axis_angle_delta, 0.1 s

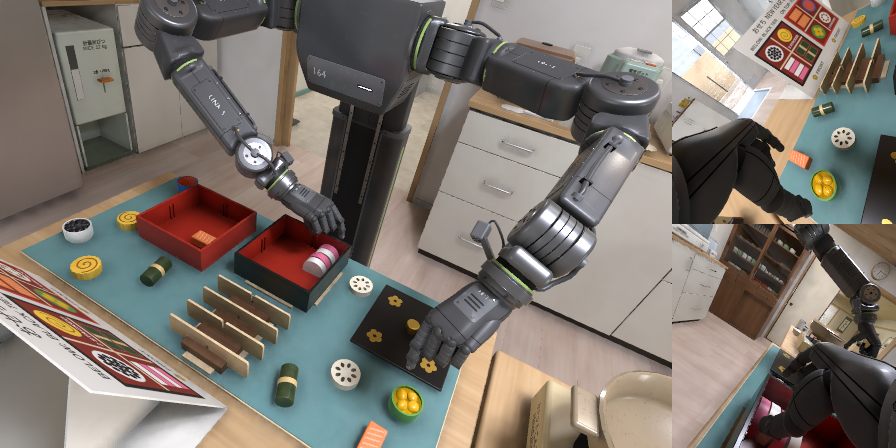R 357 132 807, -20 36 -91, 1 93 37, 35, tips 13 7 105, 13 73 105, 5 37 62, -8 34 56, -18 33 50. L 557 403 871, 0 0 -100, -87 50 0, 43, tips 13 -1 105, 12 -77 106, 5 -37 63, -8 -34 55, -18 -33 50. Base. Camera 927 381 1281, -75 -31 -59, -48 86 17

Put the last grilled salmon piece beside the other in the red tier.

right position: -0.1 -6.1 4.6; rotation: -0.52 -0.20 -0.83 6.6; gripper: 3.5; thumb: 0.0 0.0 0.0; index: 0.0 0.0 0.0; middle: 0.0 0.0 -0.1; ring: 0.0 0.0 0.0; little: 0.0 0.0 0.0
left position: 0.0 0.0 0.0; gripper: 4.3; thumb: 0.0 0.0 0.0; index: 0.0 0.0 0.0; middle: 0.0 0.0 0.0; ring: 0.0 0.0 0.0; little: -0.1 0.0 -0.1
base: 0.0 0.0 0.0
